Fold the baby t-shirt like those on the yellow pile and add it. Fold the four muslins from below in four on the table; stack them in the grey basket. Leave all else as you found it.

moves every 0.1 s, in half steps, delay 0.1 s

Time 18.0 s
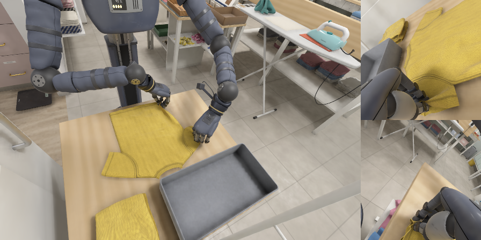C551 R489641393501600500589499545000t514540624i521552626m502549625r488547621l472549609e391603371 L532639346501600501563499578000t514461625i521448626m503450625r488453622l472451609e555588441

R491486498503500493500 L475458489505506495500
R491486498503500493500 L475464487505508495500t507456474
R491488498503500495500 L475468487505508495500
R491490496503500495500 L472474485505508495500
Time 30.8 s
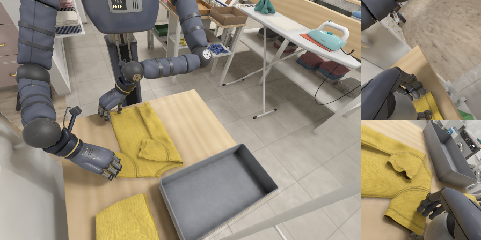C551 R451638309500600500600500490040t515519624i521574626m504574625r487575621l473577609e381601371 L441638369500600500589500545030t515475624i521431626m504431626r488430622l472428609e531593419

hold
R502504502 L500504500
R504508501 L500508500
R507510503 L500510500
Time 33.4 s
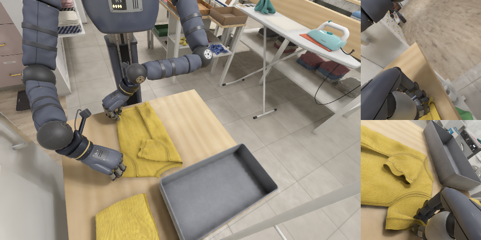C551 R457641309500600499600500490004t515536625i521554626m504556625r487557621l472555610e385602370 L443641370500600500589500545000t515464625i522449626m504450626r487453622l472451610e533593422

Rt500507499i500494498m500495500r500495500 Lt506458476i497525487m501511493
Rt500506499i500495499m500495500r500495500
Rt500511497i500494498m500498499r500495500
Rt502528489i499486494m500494496
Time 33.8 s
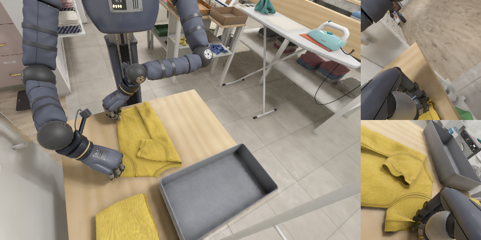C551 R457641309500600499600500490000t515537626i521552626m504550626r487550622l473549610e385601370 L443641370500600500589500545000t515461624i521449626m504451625r488453622l472451610e533594422

R500502500t505541479i497478490m501490494
R502492502500498502500t506545474i496475488m501489494 L502502500500500502500
R509478502500494502500 L504498501498500502500
R515462505501492504500t506544474i496475487 L507490503497500505500
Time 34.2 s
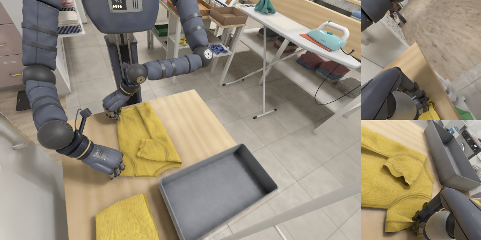C551 R457640309499600500600501491000t515539625i522551626m505550625r487547622l473549610e385601370 L444641370499600500589501545000t515461624i521449626m504451625r488453622l472451610e533594422

R522454510501490506500 L509486504497500507500
R529452512501488506500 L509484504497500507500
R531458514501488506500m500488494 L509486506497500507500
R534466517499486506500 L511488506495500507500
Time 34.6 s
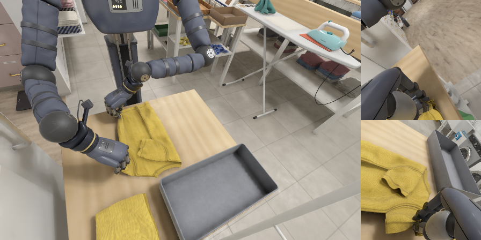C551 R462630312495600500600505499000t515540625i522552626m505550625r487547622l473549610e388598366 L445638370495600497589506545000t515461624i521449626m504451625r488453622l472451610e536593424

R539470521499484506500 L514488507496500509500
R546472523499484506500m497488493 L516488509496500509500
R550476522500484508500 L516490509496500509500
R550482524500486508500 L518494509496500509500
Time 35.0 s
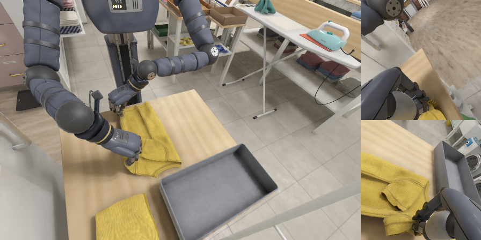C551 R469625315491600499599509509000t516540625i522552626m507550626r487547622l473549610e395595362 L447635372489599494589512545000t515461624i521449626m504451625r488453622l472451610e541593428

R550488524500486508500 L516496507496500509500
R548498525499486506500 L516500507496500509500
R550506524499486506500 L516502509496502511500
R550512526497486507500 L514504509495502513500
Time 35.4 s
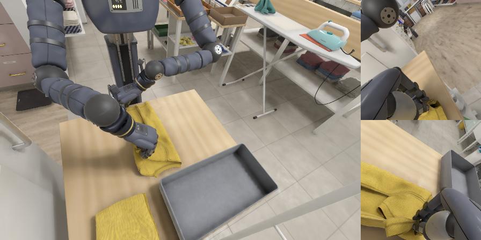C551 R481622321485599497597515521000t515540625i521552626m504550625r487547622l473549610e404593359 L451635373482598491588520544000t515461624i521449626m504451625r488453622l472451610e545593433

R550516524497486507500e535486493 L514504507495500513500
R546520523499488504500e531486494 L514504507494500511500
R541524520499488504500 L514506507495500513500
R537532519497488507500 L514510507493500516500e521492524
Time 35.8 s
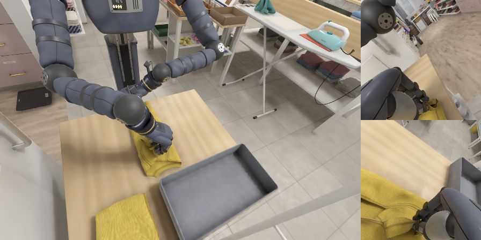C551 R491626326481598494593520530000t515540625i521552626m504550625r487547622l473549610e412590358 L454635375473595487586530542000t515461624i521449626m504451625r488453622l472451610e549593439

R532538516495488507500 L514514507493500516500e519492523
R523534512497492505500 L511512504492500512500e513494516
R514526507498496502500 L507510503496500509500
R505514503500498502500
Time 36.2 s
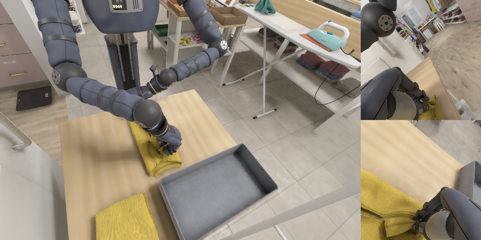C551 R497633329477597490590525536000t515540625i521552626m504550625r487547622l473549610e420589360 L456637376463591482582541540000t515461624i521449626m504451625r488453622l472451610e553592444

R502504502500498500500
hold
hold
R502500502501500496500t506542475i497474487m501489494 L502500502502500491500t506461477i497525487
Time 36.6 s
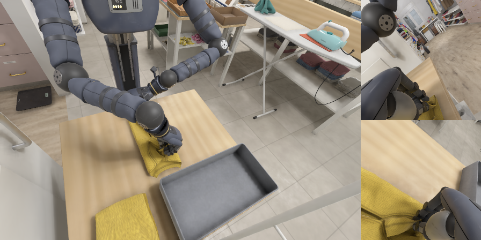C551 R498635329476597490589526537000t515540625i521552626m504550625r487547622l473549610e421589360 L456638376462591482581542540000t515461624i521449626m504451625r488453622l472451610e553591444

R505500503504500491500t504529485i498485493m500497497r499507501l498506501 L503500504507500484500t504473486i498516493m501502497r499494501l499495500
R505502505506500489500t501501497i499505499m499512500r500514501l497517501 L505498503510500480500t501497497i500494500m500489500r499484501l498483501
R505502505506498489500t500481499i500520499m498522501r499522500l499524500 L505498503510500480500t499516501i500483500m500482501r500477500l500476500
R507502505506498489500t500476500i500519499m500519500r500516500l501518499 L504498501510498480500t499520501i497481500m500485501r500483499l501485500
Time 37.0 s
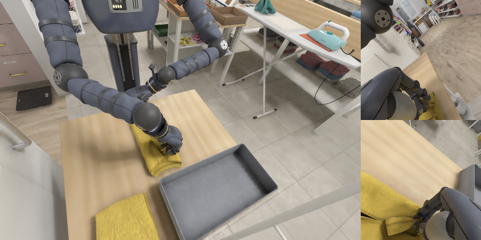C551 R499635330482598493591519538000t515541623i520556626m504557625r487557622l470561611e420590361 L458638377473595487586530542000t515459622i524445626m504444624r487443623l470440610e553591442

R507502505504498489500t500478501i500517499m500514500r501509499 L506500501510498480500t500519502i498484499m500487501r501490499l501493499
R506502507504498489500t500492501i500506500m500506500r501507499l501505499 L505500503508500480500t500507500i498494499m500494500l501496499
R506502507505500487500m500502500 L503500504508502480500
R507502505505500487500t500501500r500504500 L505500503510500480500
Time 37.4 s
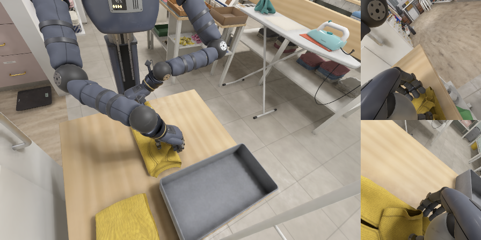C551 R501635332491600496591510540042t515518624i521575625m504575625r487572621l472575609e419592362 L459638378487599493589514544035t515478624i521428625m504429625r488429622l472427609e551590438

R505502505506498489500 L505500503510500482500
R505502505504498489500 L505500503510500482500
R507502505504498489500 L506500501510500480500
R507502505506498489500 L504500501510500480500
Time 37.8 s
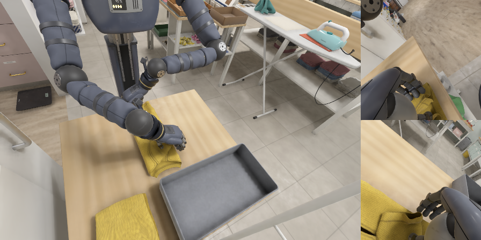C551 R502636333500600500591500541040t515519624i521574625m504574625r487575621l472577609e417594364 L461638378502600501589498545035t515478624i521428625m504429625r488428622l472426609e549589432

R505502505506500489500 L502500502509500482500
R503502504 L502500502506500489500
hold
hold
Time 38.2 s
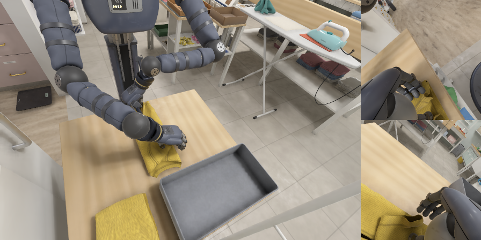C551 R504636334506600503591493541040t515519624i521574625m504574625r487575621l472577609e417595365 L462638379512599506589486544035t515478624i521428625m504429625r488428622l472426609e546587426

hold
hold
R498490498 L500490502498494500500t500504500i500496500m500496500r500496500l500496500
R496478499 L500480502498486502500
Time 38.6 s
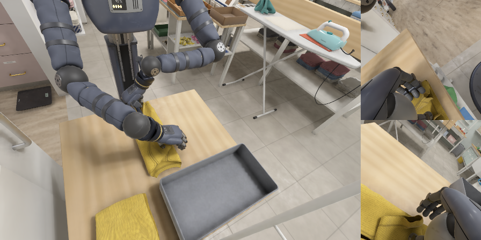C551 R504636334506600503591493541040t515519624i521574625m504574625r487575621l472577609e417595365 L462638379512599506588486545035t515478624i521428625m504428625r488428622l472426609e546587426

R493466497 L500468500497480505500t500503500
R489462496 L500462500495474507500
R486464493 L502466500495470507500
R486472493 L502476500497470505500
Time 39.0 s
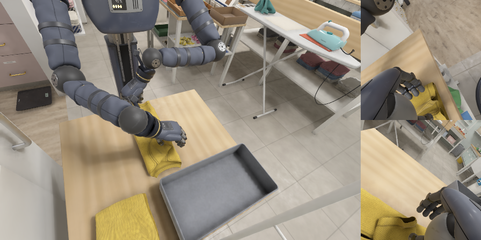C551 R502629333506600502591493541040t515519624i521574625m504574625r487575621l472577609e415594364 L462631379507600505580491559042t515482624i521424625m504425625r488425622l472422609e547588429

R484482491500502500500 L500488500496470503500
R482488491500504502500 L500494502495470503500
R478490490500504502500 L498496502494470501500
R478490490498504502500 L500498500496470501500
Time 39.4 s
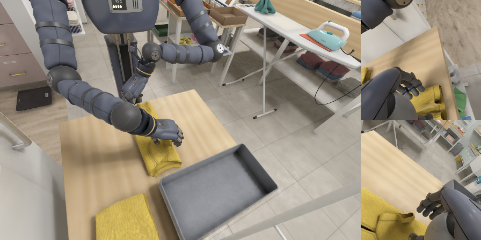C551 R498625331505600502592494539040t515519624i521574625m504574625r487575621l472577609e413594362 L462629379504600503565495576042t515482624i521424625m504425625r488425622l472422609e547591433

R475494489498504502500 L498498500496472501500
R475496489498504502500 L500498502496470501500
R473494487500506502500 L500498502496470501500
R471494486500506502500 L500498502496470501500
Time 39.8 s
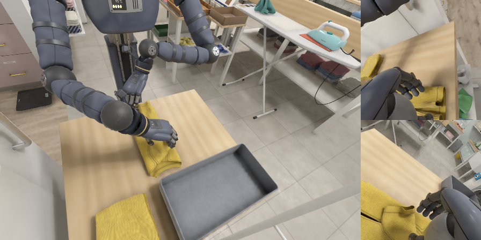C551 R493624328504600501593496537040t515519624i521574625m504574625r487575621l472577609e409594361 L462628379502600501546498589042t515482624i521424625m504425625r488425622l472422609e543596436

R469496486498504502500 L498498500496470503500
R467496486498504502500 L498498500496470503500e479518508
R466496485500504502500 L500500502496470501500
R464496485500506502500 L500500502496470501500
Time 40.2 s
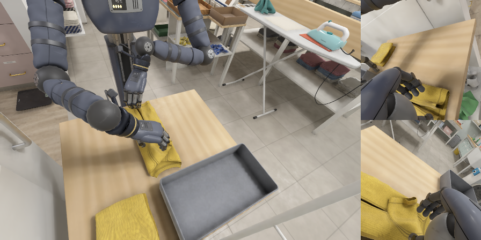C551 R486623325503600501594497533040t515519624i521574625m504574625r487575621l472577609e404594361 L462628379500600499525501597042t515482624i521424625m504425625r488425622l472422609e539601438

R464496483499506504500 L500500500496470501500
R462494483499504504500 L498500500496470501500
R462494483498506502500 L498500500496472501500
R459496482500508500500 L500502502496472499500
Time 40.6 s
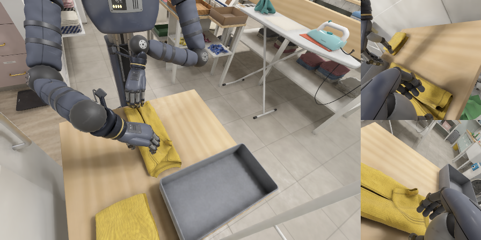C551 R478622322500600500596500529040t515519624i521574625m504574625r487575621l472577609e399594360 L462628379500600496503504600042t515482624i521424625m504425625r488425622l472422609e533605440

R455494481500510500500 L500504502496470499500
R449494482500510502500 L498508500496470499500e468514503
R447494480500512500500 L498512500496470499500e468512503
R445494479500512500500 L498514500496470499500e468514504
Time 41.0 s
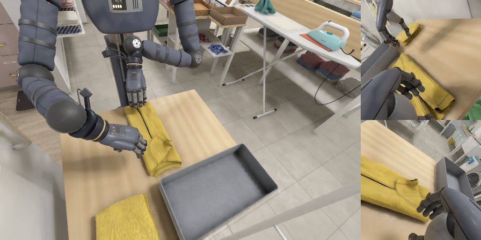C551 R468620318500600500597500522040t515519624i521574625m504574625r487575621l472577609e391594360 L462629379501600493481507598042t515482624i521424625m504425625r488425622l472422609e526608442

R440494478500512500500 L498516502496470499500
R439494480500512500500 L500518500498470498500
R452494483500510500500 L500514500498476498500
R467496488 L498510500498484498500
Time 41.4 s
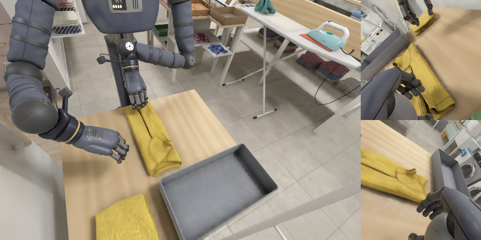C551 R455619313500600500599500513040t515519624i521574625m504574625r487575621l472577609e382594362 L462633379504600491460510591042t515482624i521424625m504425625r488425622l472422609e519611443

R482498493500502502500 L500506502
L502502502500498500500
hold
hold
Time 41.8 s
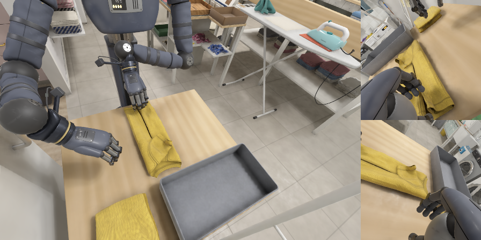C551 R452619312500600500599500512040t515519624i521574625m504574625r487575621l472577609e379593362 L462634379505599491455511589042t515482624i521424625m504425625r488425622l472422609e516612444

L500502500
L502506502
L505512503
L505514503
L505514503
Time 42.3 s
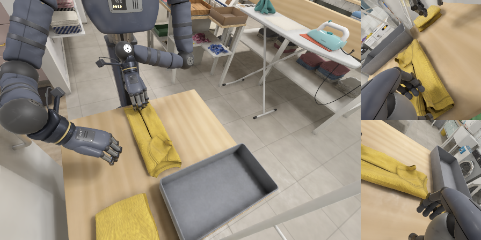C551 R452619312500600500599500512040t515519624i521574625m504574625r487575621l472577609e379593362 L462635380505599491456511589042t515482624i521424625m504425625r488425622l472422609e517612445

L505514505
L505514505
L505514505
L507514503
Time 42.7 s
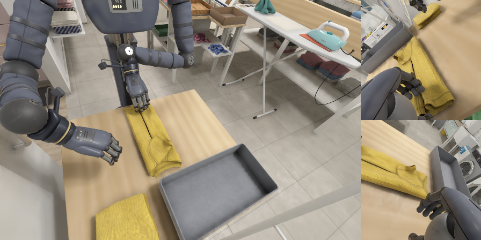C551 R452619312500600500599500512040t515519624i521574625m504574625r487575621l472577609e379593362 L463638380505599491456511589042t515482624i521424625m504425625r488425622l472422609e518613447

L507514503
L505512503
L503508504
L502508502
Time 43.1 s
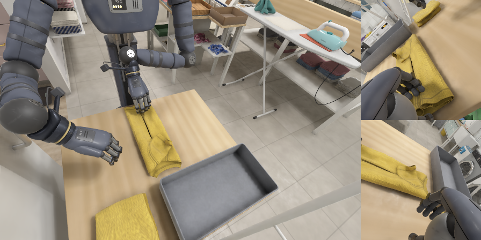C551 R452619312500600500599500512040t515519624i521574625m504574625r487575621l472577609e379593362 L464640381505599491456511589042t515481624i521424625m504425625r488425622l472422609e519613448

Le505498497
hold
Lt499502501
hold
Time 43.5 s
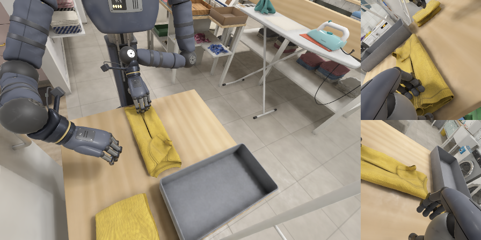C551 R452619312500600500599500512040t515519624i521574625m504574625r487575621l472577609e379593362 L465640381504599491456510589042t516481624i521424625m504425625r488425622l472422609e520612448

Lt499496500i500504500m500505500r500505500l500506500
L504508497
Lt500496500i500504500m500505500r500505500l500505500
L505506493i500504500m500505500r500505500l500505500
L505506493t500495500i500504500m500505500r500505500l500505500
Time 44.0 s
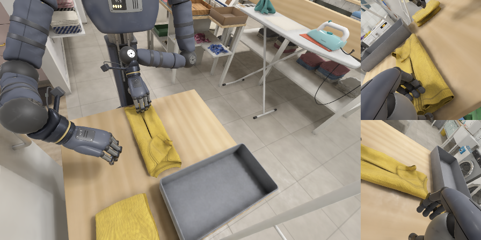C551 R452619312500600500599500512040t515519624i521574625m504574625r487575621l472577609e379593362 L465640381504600491456510589037t515480624i521428625m504429625r488429622l472428609e520612448

L507506493i500504500m500505500r500505500l500505500
L505506493t500494500i500504500m500505500r500505500l500505500
L505506493t500494500i500505500m500505500r500505500l500505500
L505506493t500493500i500505500m500505500r500505500l501505500
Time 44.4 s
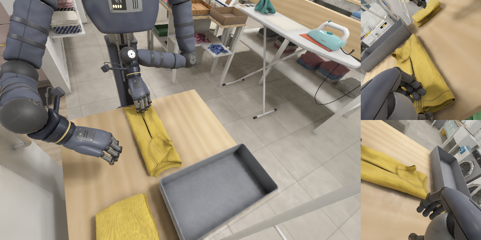C551 R452619312500600500599500512040t515519624i521574625m504574625r487575621l472577609e379593362 L465640380504600491456510589030t515479625i521433625m504435625r488436622l472434609e520612447

L505506493t500493500i500505500m500505500r500505500l501505500
L505506493t500492500i500505500m500505500r500506500l500505500
L505506493t500492499i500505500m500506500r500506500l500505500
L505506495t500491499i500505500m500506500r500506500l500505500
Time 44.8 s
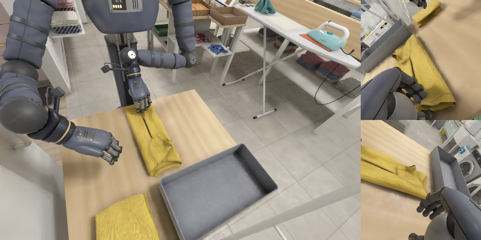C551 R452619312500600500599500512040t515519624i521574625m504574625r487575621l472577609e379593362 L466640379504599491456510589019t515474625i521439625m504441626r488442622l473441609e520612447

L505504495t500492500i500506500m500506500r500506500l500505500
L503504495t500494500i500506500m500506500r500506500l500505500
Lt500493499i500506499m500506499r500505499l500505500
L502504500t500491499i500507499m500506499l500504500
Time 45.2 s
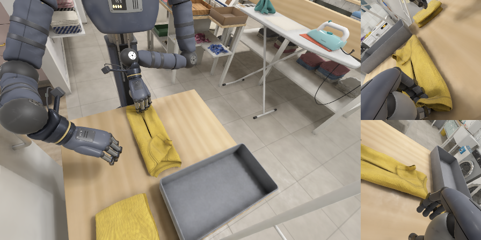C551 R452619312500600500599500512040t515519624i521574625m504574625r487575621l472577609e379593362 L466640378505599490456511589006t515467625i521445626m504448626r487450622l472447609e521612446

Li500506499m500503499
Lt500497499i500507498m500501499
Lt502481493i499510496m501507497
Lt504465485i498517492m501511495
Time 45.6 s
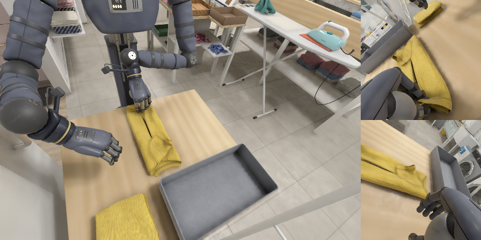C551 R452619312500600500599500512040t515519624i521574625m504574625r487575621l472577609e379593362 L466640378505599490456511589002t515466626i521449626m504450626r487453621l472451609e521612446

Lt506454475i497524488m501515493
Lm502514492
hold
hold
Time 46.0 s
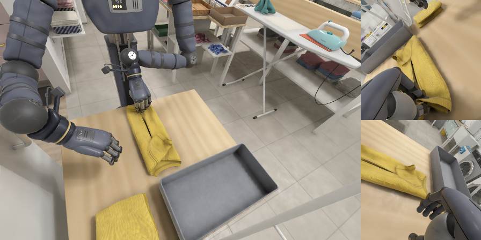C551 R452619312500600500599500512040t515519624i521574625m504574625r487575621l472577609e379593362 L467640378505599490456511589000t515464625i521448626m504450626r487453621l472451609e521612446

Lt506455475i497526487m503514492
hold
L502500500
L503488495502502502500
L506470491504504501500
